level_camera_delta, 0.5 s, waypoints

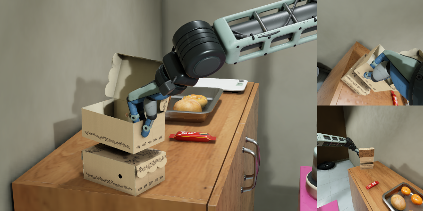R -39 328 989, -7 99 10, -85 -12 52, 0, tips 13 31 104, 17 41 105, 3 41 104, -10 39 103, -23 40 92. Camera 462, 0 27 96, 100 1 0

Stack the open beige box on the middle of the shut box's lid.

R499524498499497496500t501510497i500497499m500499499r500499499l500500500
